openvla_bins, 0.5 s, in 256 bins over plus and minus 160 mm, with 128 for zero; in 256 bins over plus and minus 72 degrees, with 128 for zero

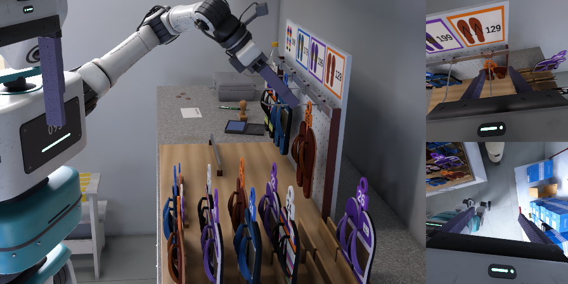R -234 -11 652, -1 93 36, -28 34 -90, 128. L 174 -105 1204, 68 66 33, 9 37 -92, 67. Base. Camera 1572, 1 -93 -36

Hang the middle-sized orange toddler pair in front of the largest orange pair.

128 128 128 128 128 128 255 71 163 74 127 129 124 134 128 128 128
